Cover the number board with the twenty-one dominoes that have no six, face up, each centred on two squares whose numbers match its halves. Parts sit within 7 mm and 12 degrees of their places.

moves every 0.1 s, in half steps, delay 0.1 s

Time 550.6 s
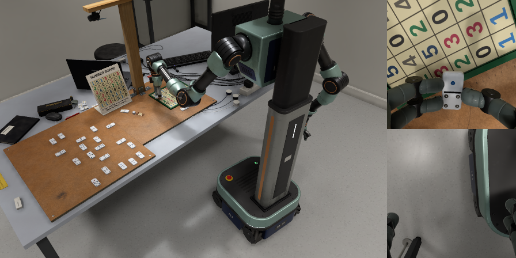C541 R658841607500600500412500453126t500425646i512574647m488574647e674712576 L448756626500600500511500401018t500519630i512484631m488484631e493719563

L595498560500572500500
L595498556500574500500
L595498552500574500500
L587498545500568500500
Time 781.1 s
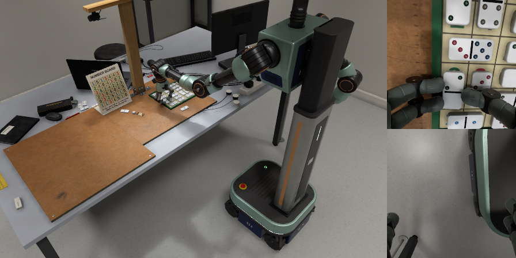C541 R672841607500600500421500438126t500425646i512574647m488574647e693712579 L454762617506600505572492568017t500519630i512485630m488485631e510703562

hold
hold
L500496498t500497498i500502499m500502499
Lt500499500i500501500m500501500
L500496498t500501500i500499500m500499500
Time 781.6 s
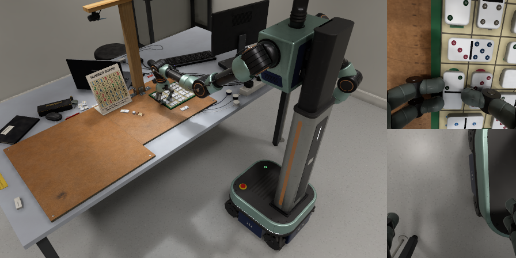C541 R672841607500600500421500438126t500425646i512574647m488574647e693712579 L454762617506600505573492568017t500519630i512485630m488485631e510703562

L502494498t500503500i500498500m500498500
L502486500t500504500i500496500m500496500
L502478498i500495500m500494500
L502462498i500496500
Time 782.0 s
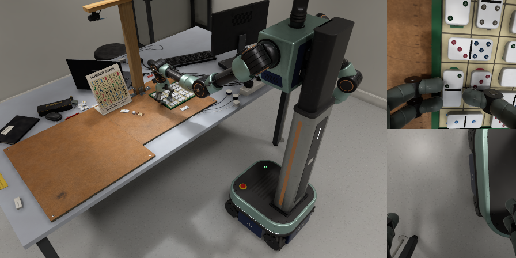C541 R672841607500600500421500438126t500425646i512574647m488574647e693712579 L454760617506600505573492568023t500522630i512482630m488482631e510703562

L500454498
L500466500m500499500
Li500499500
hold
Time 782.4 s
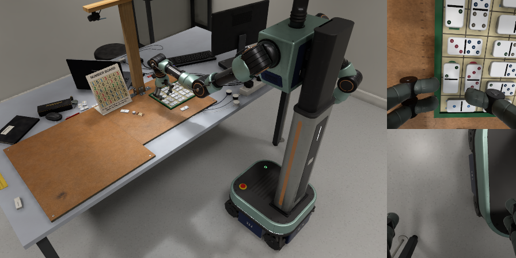C541 R672841607500600500421500438126t500425646i512574647m488574647e693712579 L454753617506600505573492568027t500523630i512479631m488478631e510703562

hold
hold
hold
L502482500502502502500t500508500i500492500m500492500
L504466504504504504500t500513504i500483508m500483508
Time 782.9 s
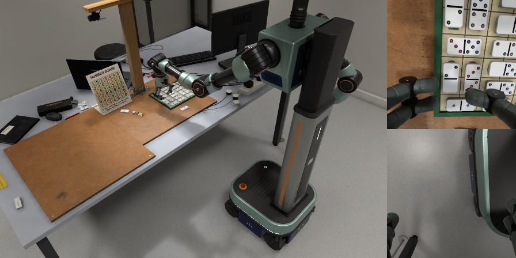C541 R672841607500600500421500438126t500425646i512574647m488574647e693712579 L454752618506600506573492568031t500525630i512477631m488477631e510703562

L509452515509508511500t500517512i500481514m500481514
L517442525517514519500t500524515i500479513m500479513
L526442530523520525500t500526510i500475508m500475508
L536444528526524528500t500529504i500472503m500472503
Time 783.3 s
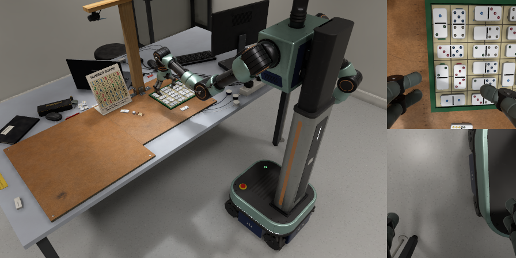C541 R672841607500600500421500438126t500425646i512574647m488574647e693712579 L457741623494598517580495560087t500552645i512449646m488449646e514708560

L545446523528524530500t500519502i500478501m500478501
L547446517528522530500t500514499i500487499m500487499
L554442509528520532500
L556438503528520532500
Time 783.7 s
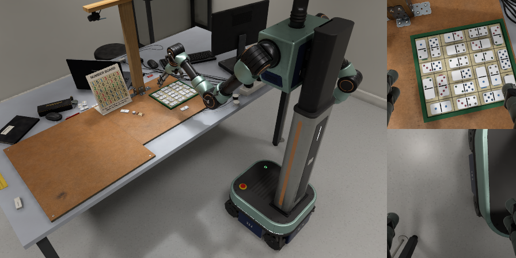C541 R672841607500600500421500438126t500425646i512574647m488574647e693712579 L466729627477589540589504545126t500574646i512427647m488427647e526718555

L554438495526518528500t500501500
L549442491525514523500
L535458488517508517500
L525472491511506511500
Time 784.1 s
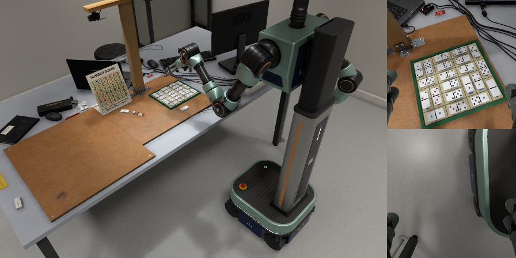C541 R672841607500600500421500438126t500425646i512574647m488574647e693712579 L476717626466575557592513537126t500575646i512426646m488426647e536725549

L512486497506504506500
hold
hold
hold
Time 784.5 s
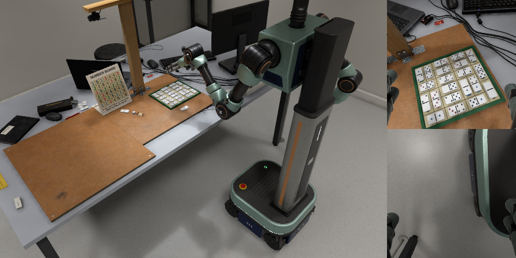C541 R672841607500600500421500438126t500425646i512574647m488574647e693712579 L478715626465573559592515536126t500575646i512426646m488426647e538726548

hold
hold
hold
hold
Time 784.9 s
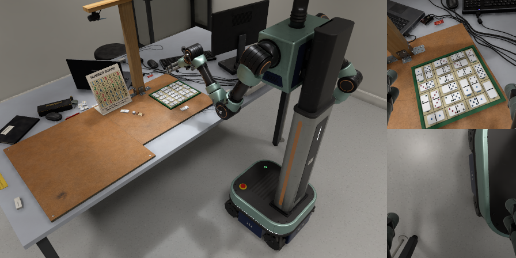C541 R672841607500600500421500438126t500425646i512574647m488574647e693712579 L478715626465573559592515536126t500575646i512426646m488426647e537726548

hold
hold
hold
hold
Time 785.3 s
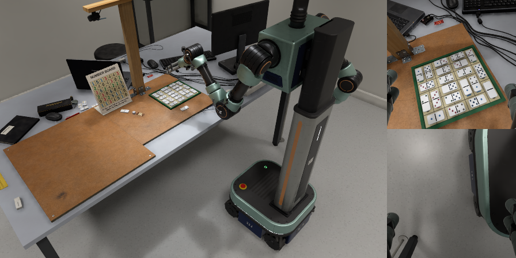C541 R672841607500600500421500438126t500425646i512574647m488574647e693712579 L478715626465573559592515536126t500575646i512426646m488426647e537726548

done
